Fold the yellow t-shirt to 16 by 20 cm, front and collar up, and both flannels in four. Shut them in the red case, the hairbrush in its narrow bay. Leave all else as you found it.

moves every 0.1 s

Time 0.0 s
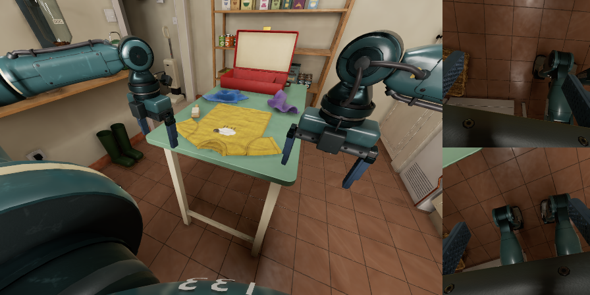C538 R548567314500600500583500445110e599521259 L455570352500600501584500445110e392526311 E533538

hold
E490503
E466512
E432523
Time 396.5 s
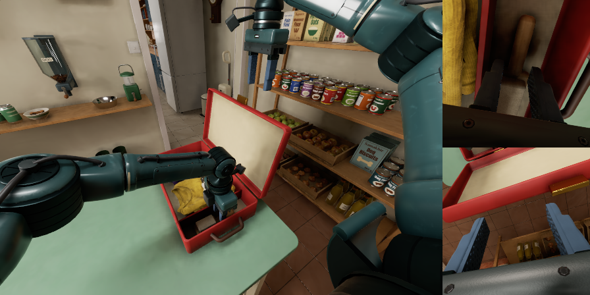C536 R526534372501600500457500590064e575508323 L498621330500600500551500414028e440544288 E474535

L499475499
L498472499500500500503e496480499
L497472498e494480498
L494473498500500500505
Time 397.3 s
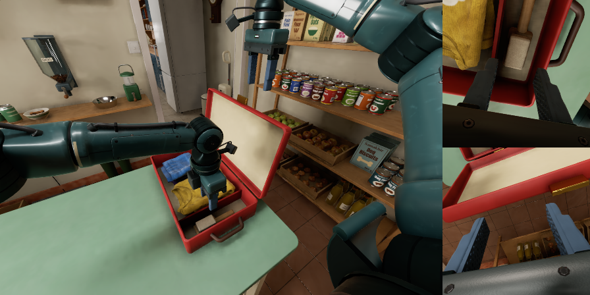C536 R526534372500600500457500590064e575508323 L489599326501600501551500414041e427531285 E474535

L459489484e461488485
L458492484499500500505e461489482
L457494483e461493480
L455496483499500501505e461495477
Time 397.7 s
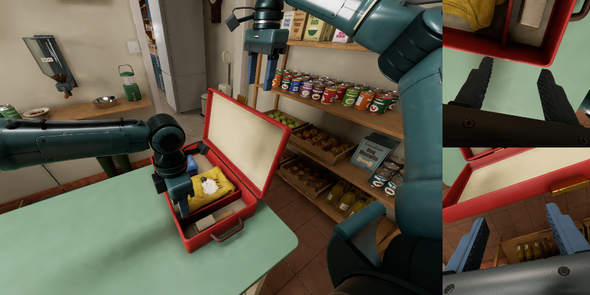C536 R526534372500600500457500590064e575508323 L471595319501600500551500414051e409526278 E474535

L454496483e463495475
L454496483499500500504e463497472
L455497483e464500470
L456498483e468499469
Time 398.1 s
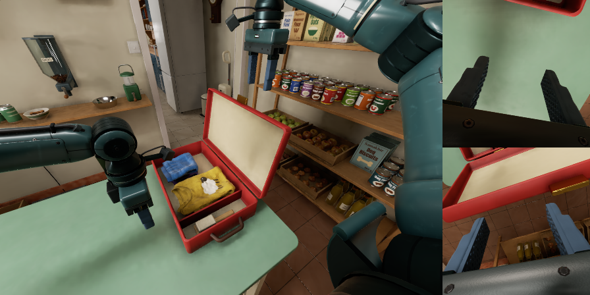C536 R526534372500600500457500590064e575508323 L451593312500600500551500414060e393525266 E474535

L458498484
L460498484500500500504
L462498485
L465498486
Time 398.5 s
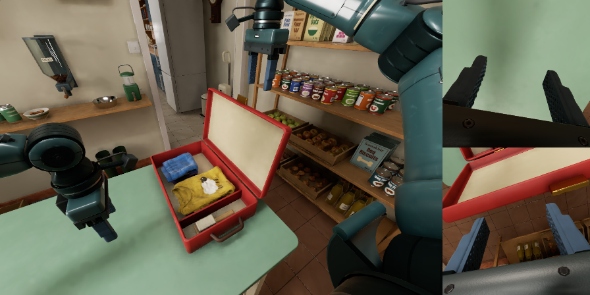C536 R526534372500600500457500590064e575508323 L436592306501600500551500414064e382526252 E474535

L468499487
L470499487499500501503e486500474
L472499488e489500477
L475499490500500500500e490500477
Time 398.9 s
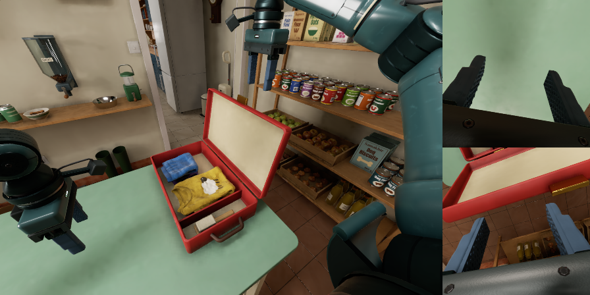C536 R526534372501600500457500590064e575508323 L421592300500600500551500414067e375527241 E474535

L477500491e491504479
L479500491e493502481
L481500492e494504484
L483499493500500500503e495503485
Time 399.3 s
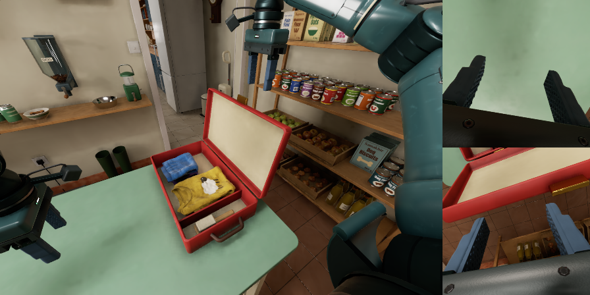C536 R526534372501600500457500590064e575508323 L412592296500600500550500414067e372528233 E474535

L484500493
L485500493
L491500496
hold
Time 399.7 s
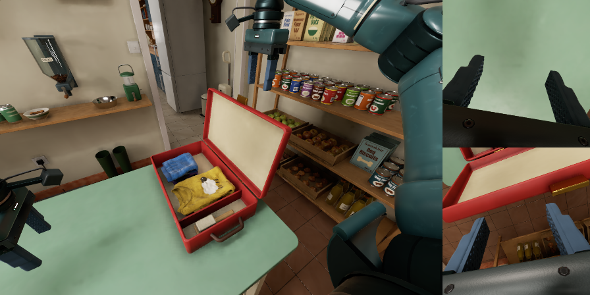C536 R526534372501600500457500590064e575508323 L406592294500600500551500414070e370529228 E474535

hold
hold
hold
R498500504500499500503
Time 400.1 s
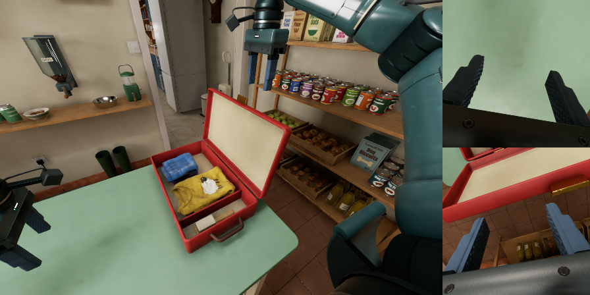C536 R526534372501600500457500590064e575508323 L406592294500600500551500414070e370529228 E474535

R496500508500499500504 L500500500
R493501512500499500500
R492502515500498500500
R491502517500497500500
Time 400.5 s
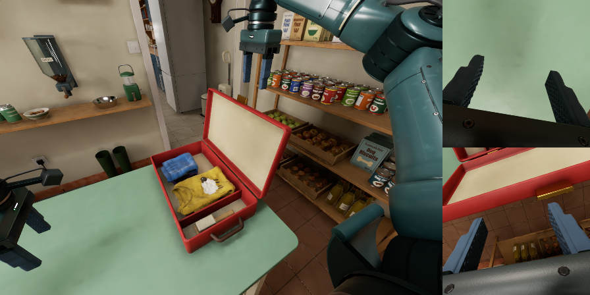C536 R523535377501600499455501589068e570507325 L406592294500600500551500414070e370529228 E474535

R491504519500497500503
R491505518501497500500
R492507517501497500500
R493510514
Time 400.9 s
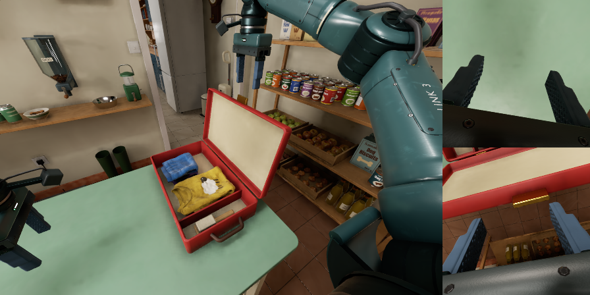C536 R520537384500600500451500587071e561509328 L406592294500600500551500414070e370529228 E474535

R495512511500498500500
R497512508
R498510505
R499506503500499500500
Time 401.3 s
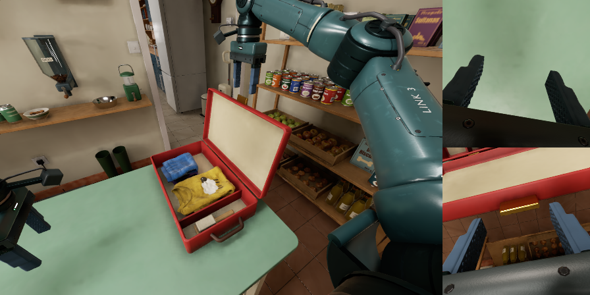C536 R518542388500600500450500586071e558511330 L406592294500600500551500414070e370529228 E474535

hold
hold
hold
R500502500
R499504500501500500497
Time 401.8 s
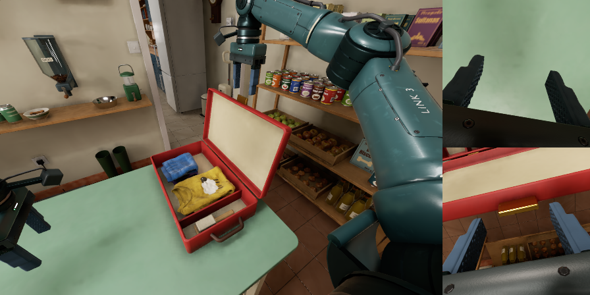C536 R518542388500600500449500586071e558511330 L406592294500600500551500414070e370529228 E474535

R499507500
R499508500500500501497e504500500
R499510501
R500511501500501500500
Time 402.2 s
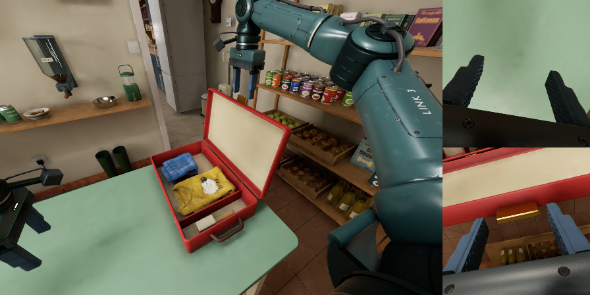C536 R518546388500600500449500586066e560512330 L406592294500600500551500414070e370529228 E474535

R500512501
R500510500500500500496
R499507500
R499505500
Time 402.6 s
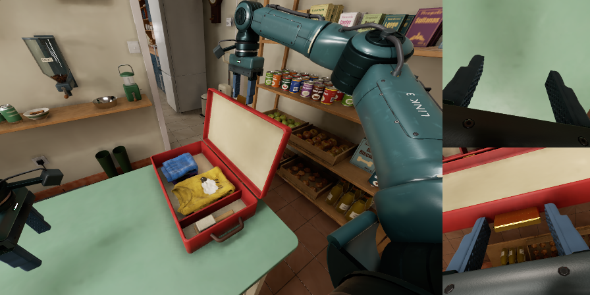C536 R517550388500600500449500586062e561514330 L406592294500600500551500414070e370529228 E474535

R500503501
hold
R500500500
hold
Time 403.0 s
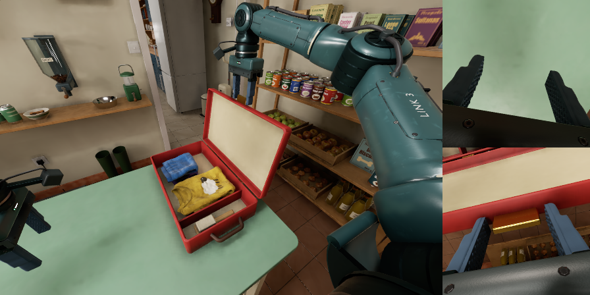C536 R517551388500600500449500586062e561514330 L406592294500600500551500414070e370529228 E474535

R500500500500500500497
R500500500500500500497
R500500500500500500497
hold
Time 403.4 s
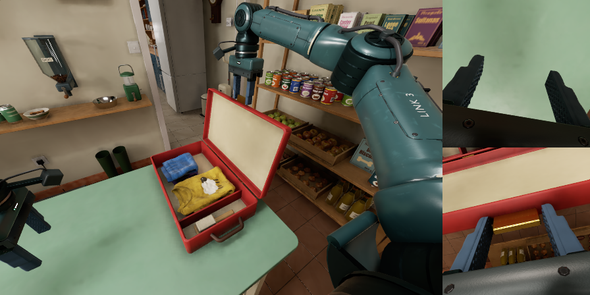C536 R517551388500600500449500586056e561514330 L406592294500600500551500414070e370529228 E474535

R500500500500500500497
hold
R500500500500500500497
hold
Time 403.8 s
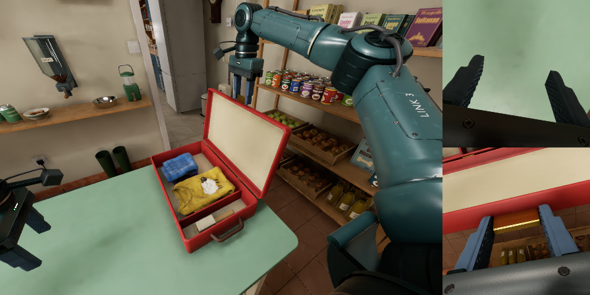C536 R517551388500600500449500586050e561514330 L406592294500600500551500414070e370529228 E474535

R500500500500500500497
hold
R500500500500500500497
R500500500501500500497
R500500500501501500497
hold
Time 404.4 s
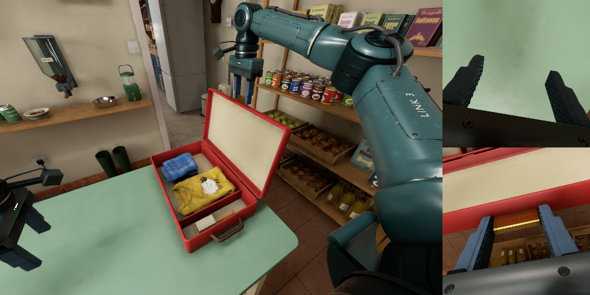C536 R517551388500600500450500586050e561514330 L406592294500600500551500414070e370529228 E474535

hold
R500500500500500501500
hold
hold
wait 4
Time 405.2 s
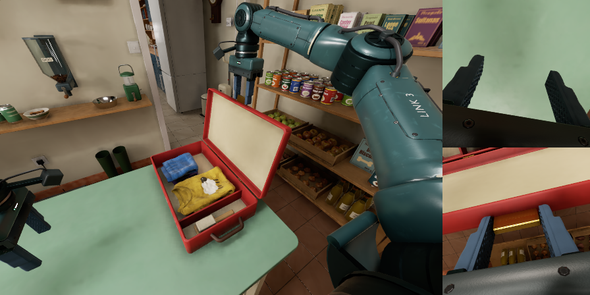C536 R517551388500600500449500586050e561514330 L406592294500600500551500414070e370529228 E474535

R498499499501500500500
R496499498
R494498497
R493498496501500500500
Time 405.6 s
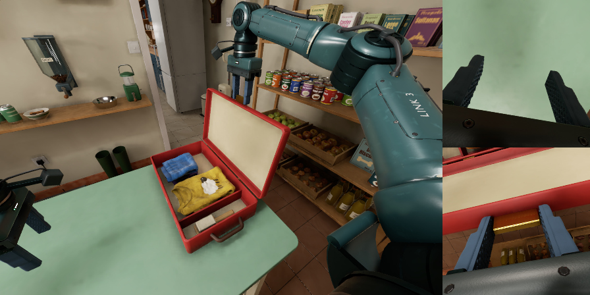C536 R516550387500600500449500586050e561514330 L406592294500600500551500414070e370529228 E474535

R493498496501500499500
R493498496
R492498496
R491498495501500500500
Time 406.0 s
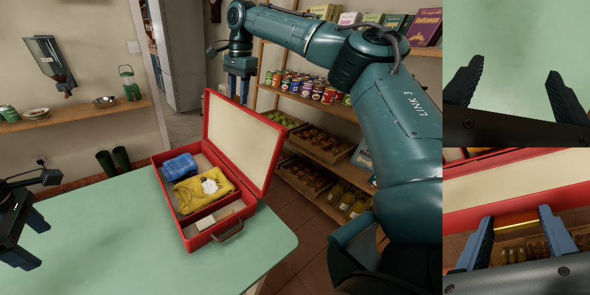C536 R513549386502600501449500586050e560513330 L406592294500600500551500414070e370529228 E474535

R490498495
R489498494501500500500
R488498493501500500500
R487499493501500499500e494494498
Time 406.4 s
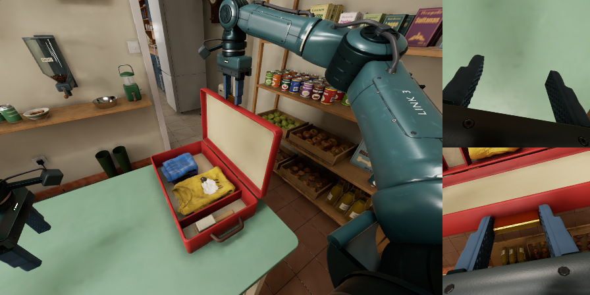C536 R508549383503600502449500586050e558513330 L406592294500600500551500414070e370529228 E474535

R487499493501500499500
R486499493501500499500
R485500492
R484500492501500499500
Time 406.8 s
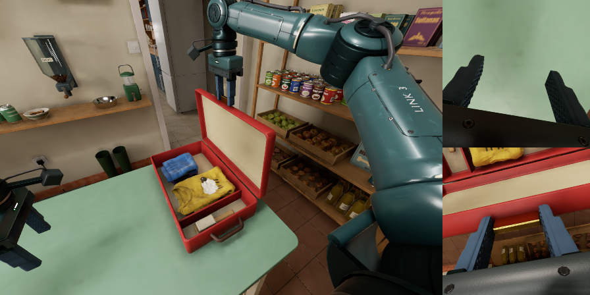C536 R502548379505600503449500586050e555511330 L406592294500600500551500414070e370529228 E474535

R485501492
R484501492502501500500
R484502492502501500500
R485502492
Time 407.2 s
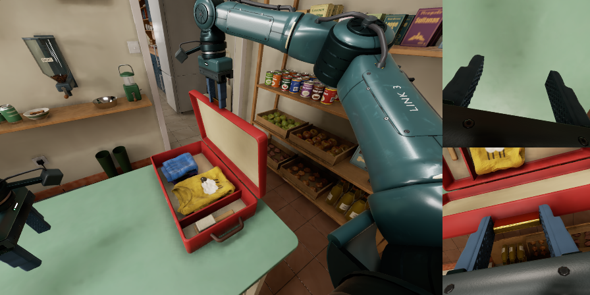C536 R496549376507600504449500586050e552510330 L406592294500600500551500414070e370529228 E474535

R485502493501501500500
R486503493501501499500
R486503493e492496498
R487503494
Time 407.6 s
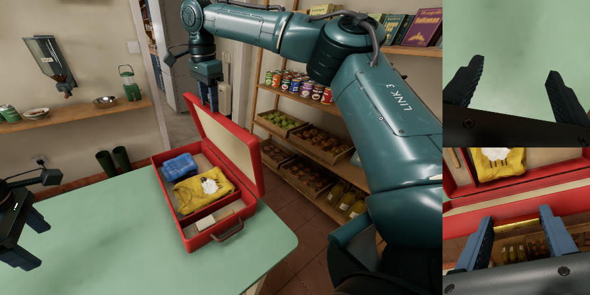C536 R491550373509600505449500586050e548509330 L406592294500600500551500414070e370529228 E474535

R488503495501501500500
R489503495
R490503495501500500500
R491503496501501500500
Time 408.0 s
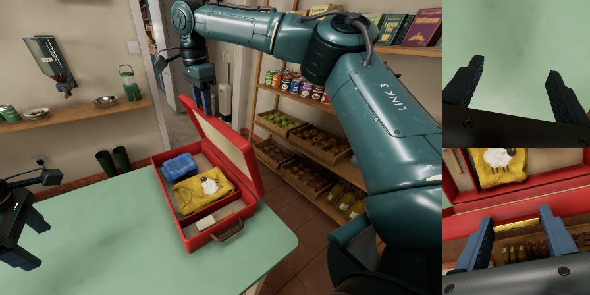C536 R487551370510599506449500586050e545509329 L406592294500600500551500414070e370529228 E474535

R492503497
R492503497501500500500
R493502498
R494502498501501500500
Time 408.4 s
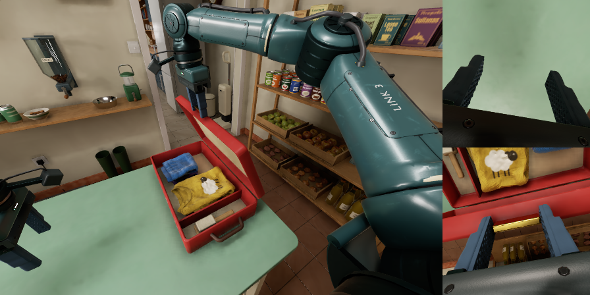C536 R484553368511599506449500586050e543509329 L406592294500600500551500414070e370529228 E474535

R494502498
R495502498
R497501499
hold
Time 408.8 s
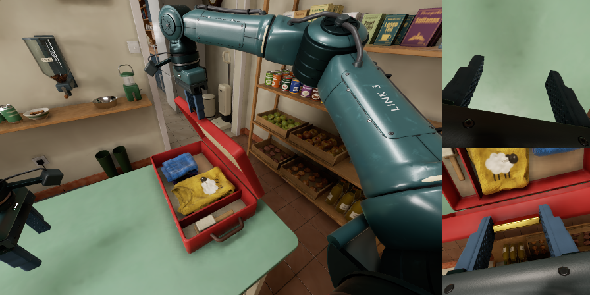C536 R482553367511599506449500586050e542510329 L406592294500600500551500414070e370529228 E474535

R499500501501500500497
R499500501501500500497
R499500501501500501497
R500500501500500501497
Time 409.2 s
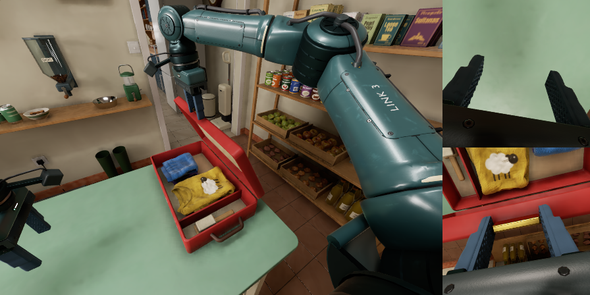C536 R482553367511599507449500586050e541510329 L406592294500600500551500414070e370529228 E474535

hold
hold
R498501500501501500500
R495502499
R494503498
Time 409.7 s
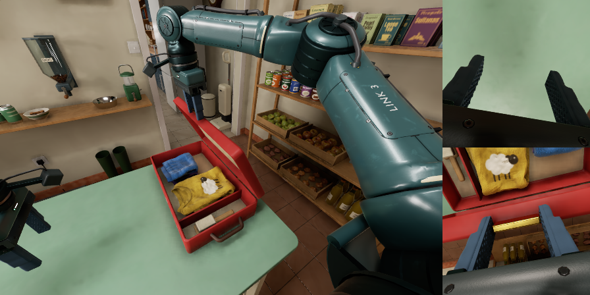C536 R481554367512599507449500586050e541510329 L406592294500600500551500414070e370529228 E474535

R493503498
R493503498501501500500
R492503497
R491504497
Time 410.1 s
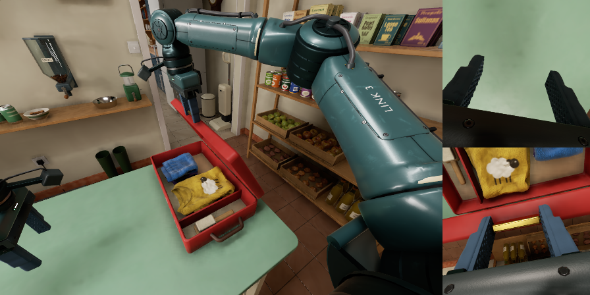C536 R478555365513599507449500586050e539510329 L406592294500600500551500414070e370529228 E474535

R490505496501500500500
R490506495e493498498
R489506495501501500500
R488507494502501500500
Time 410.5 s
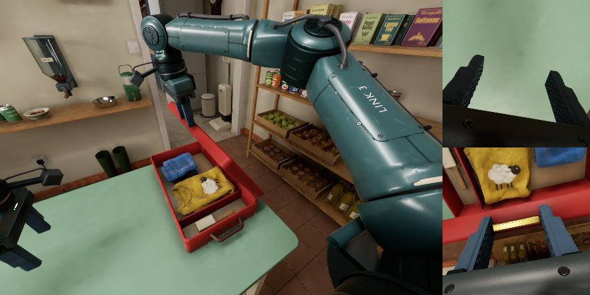C536 R474558363514599508449500586050e535510329 L406592294500600500551500414070e370529228 E474535

R487508494
R487509493501500499500
R487510493
R486511493501501499500
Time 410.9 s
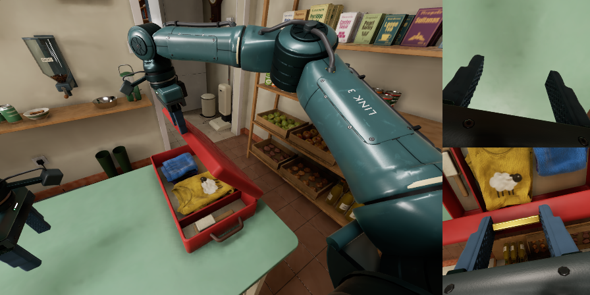C536 R469562360516598509449500586050e531512328 L406592294500600500551500414070e370529228 E474535

R486511493
R487512493502500500500
R487512494501500500500
R488513494501500499500
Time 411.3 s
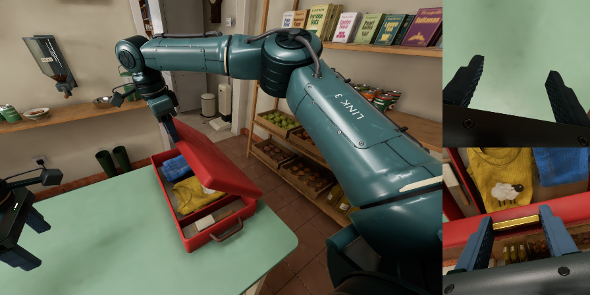C536 R464567357517598510449500586050e526514328 L406592294500600500551500414070e370529228 E474535

R489513494502500499500
R490513494e490501497
R491512495502500500500
R492511496
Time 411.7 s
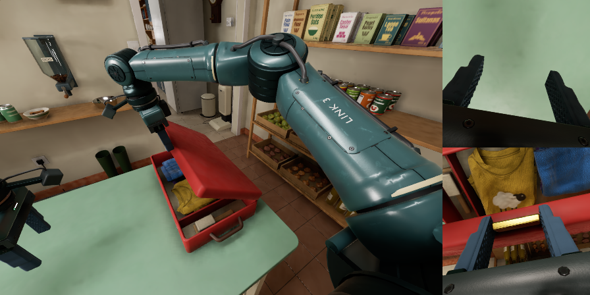C536 R460572354520597512449500586050e521515327 L406592294500600500551500414070e370529228 E474535

R492511496501500500500
R493510496
R494510497501500500500
R495509497501500500500
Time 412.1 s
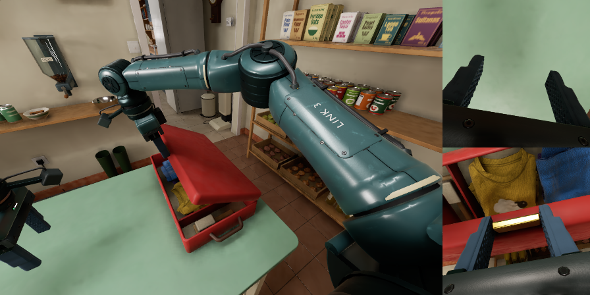C536 R457576353520597512449500586050e518518326 L406591294500600500551500414070e370529228 E474535

R495508498
R496507498501500500500
R496506498
R497506498501500500500
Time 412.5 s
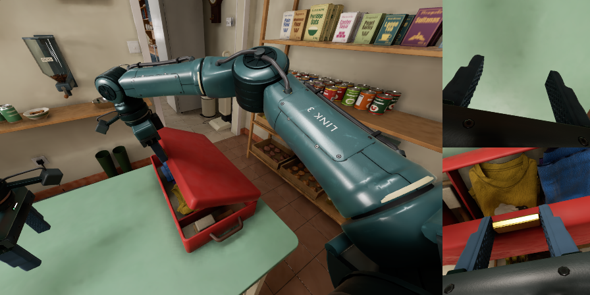C536 R455579352522597512449500586050e515520326 L406591294500600500551500414070e370529228 E474535

R497505499501500500500
R498503499
hold
hold
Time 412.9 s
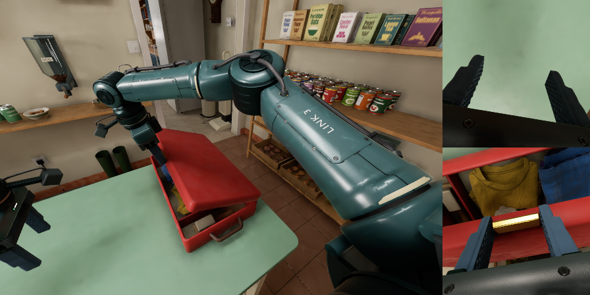C536 R454581351522597513449500586050e514520326 L406591294500600500551500414070e370529228 E474535

hold
R499501500
R498503499501500500500
R497505498
R497506498
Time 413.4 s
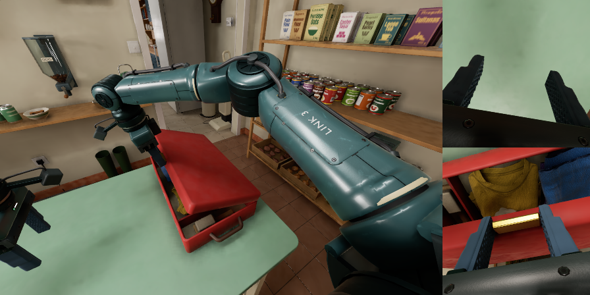C536 R453583351523596513449500586050e513521325 L406591294500600500551500414070e370529228 E474535

R497507497501500500500
R496508497
R496509497501500500500
R495510497
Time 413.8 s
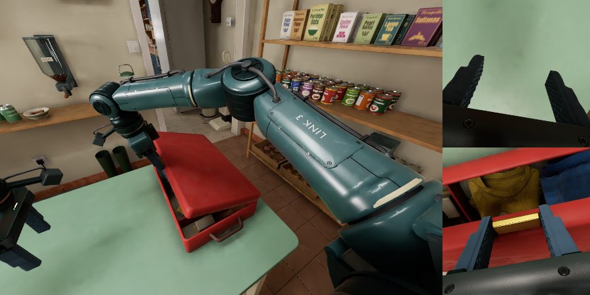C536 R452586350524596514449500586050e511523325 L406591294500600500551500414070e370529228 E474535

R495512496501500500500
R495513496
R495514496502500500500e494504498
R496514497502500499500e493505497
